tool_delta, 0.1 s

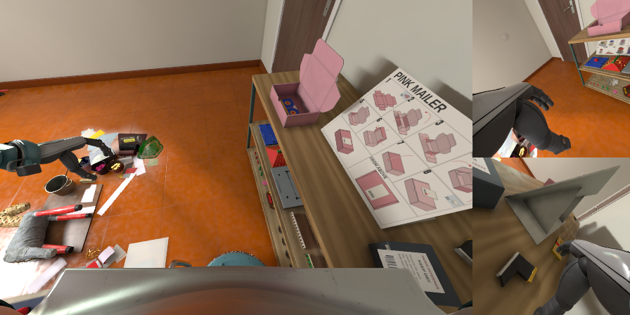R 705 465 36, 17 98 5, -27 0 96, 96, tips 15 -31 112, 21 124 112, 4 125 113. L -411 419 257, 21 98 -2, -9 0 -100, 68, tips 15 -5 124, 21 -89 125, 4 -89 125. Base. Head 0 56. Camera 1299, 0 83 56, 100 0 0

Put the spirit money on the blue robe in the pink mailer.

R485546522500496500500t500499499i500500500m500500500 L500500500500500500501t500500500i500500500m500500500 B500500500 E500500
